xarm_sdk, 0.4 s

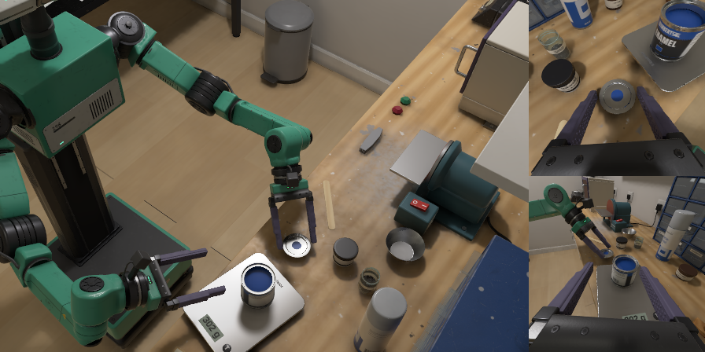R 635 -136 145, 43 84 -32, 89 -45 1, 80. L 697 89 32, 55 -46 -69, -64 -77 0, 69. Camera 995 -493 1091, -35 51 -79, 80 60 4
right.set_servo_cartesian([635.1, -136.5, 145.3, 178.7, -71.3, 64.4])
right.set_gripper_position(850)
left.set_servo_cartesian([697.1, 88.7, 32.1, 180.0, -46.2, -39.7])
left.set_gripper_position(728)

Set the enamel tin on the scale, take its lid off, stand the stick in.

right.set_servo_cartesian([632.4, -138.6, 153.0, 179.3, -72.1, 65.7])
left.set_servo_cartesian([696.9, 88.8, 19.7, 180.0, -46.2, -39.8])
left.set_gripper_position(623)
